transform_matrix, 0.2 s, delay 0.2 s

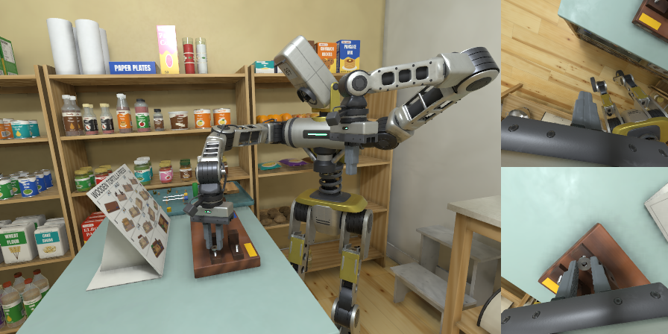R 575 -114 81, 0 0 -100, 35 -94 0, 22. L 380 200 288, 0 0 -100, -48 -88 0, 0. Base. Camera 1051 383 439, -78 -59 -20, -59 80 -4
right matrix: 0.936 0.352 0.000 0.575 0.352 -0.936 -0.001 -0.114 0.000 0.001 -1.000 0.081; gripper: 0.022
left matrix: 0.880 -0.476 0.000 0.380 -0.476 -0.880 0.002 0.200 -0.001 -0.002 -1.000 0.288; gripper: 0.000
base: 0.000 0.000 0.000

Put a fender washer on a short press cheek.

right matrix: 0.936 0.352 0.000 0.575 0.352 -0.936 -0.001 -0.113 -0.001 0.001 -1.000 0.072; gripper: 0.016
